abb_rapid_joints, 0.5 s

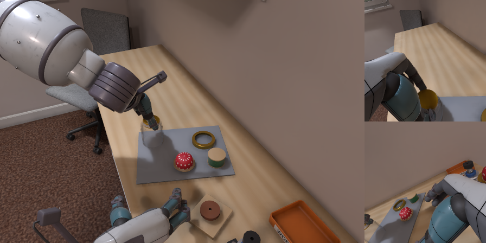R joints 71 12 -54 133 0 -85 109, 614 199 101, 30 81 -50, 94 -35 1, 105, tips 21 -5 154, 30 121 155, 6 121 154. L joints 0 126 23 119 -112 81 -26, 710 470 102, 35 2 -94, 2 -100 -2, 27, tips 21 -24 153, 22 -89 154, 9 -56 79. Torso joints 277. Camera 559 -123 570, 31 72 -63, 91 -42 -2
T_ROB_R: MoveAbsJ [71.1,12.4,-54.4,133.0,-0.4,-85.1,108.9], vmax, fine, tool0;
T_ROB_R: g_MoveTo 105.2;
T_ROB_R: Set_thumb [21.3,-4.6,153.7];
T_ROB_R: Set_index [29.8,121.1,154.6];
T_ROB_R: Set_middle [5.9,120.9,154.4];
T_ROB_L: MoveAbsJ [0.1,126.3,23.3,118.6,-111.6,80.7,-26.1], vmax, fine, tool0;
T_ROB_L: g_MoveTo 27.4;
T_ROB_L: Set_thumb [21.5,-24.4,153.0];
T_ROB_L: Set_index [22.1,-88.5,154.5];
T_ROB_L: Set_middle [8.7,-56.0,78.8];
Set_torso [276.9];

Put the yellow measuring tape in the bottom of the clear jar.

T_ROB_R: g_MoveTo 105.7;
T_ROB_R: Set_thumb [21.5,-5.0,153.6];
T_ROB_R: Set_index [29.8,121.3,154.6];
T_ROB_R: Set_middle [5.8,121.2,154.4];
T_ROB_L: MoveAbsJ [-0.2,126.6,23.4,118.3,-111.0,80.8,-26.4], vmax, fine, tool0;
T_ROB_L: g_MoveTo 30.1;
T_ROB_L: Set_thumb [21.6,-22.9,153.0];
T_ROB_L: Set_index [22.0,-90.5,154.5];
T_ROB_L: Set_middle [8.7,-56.2,78.8];
